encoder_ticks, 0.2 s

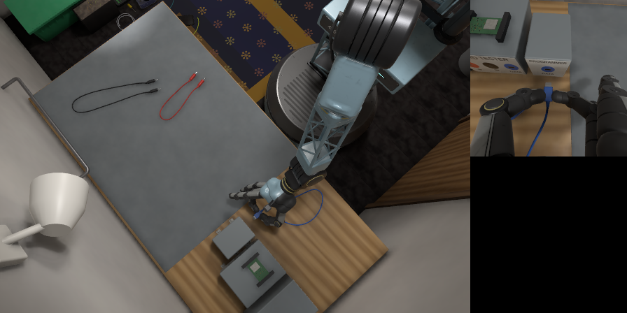R joints -15 45 10 119 41 -29 67, 750 221 54, 65 1 -76, -1 -100 -2, 9, tips 0 -17 159, 30 104 173, 0 15 160, -30 95 176. Torso joints 474. Camera 831 188 1207, -13 -14 -98, -74 67 0
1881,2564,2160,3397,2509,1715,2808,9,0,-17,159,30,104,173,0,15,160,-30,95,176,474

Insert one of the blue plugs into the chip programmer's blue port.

1878,2576,2154,3371,2523,1728,2790,0,0,7,140,30,108,169,0,-20,134,-30,95,176,475
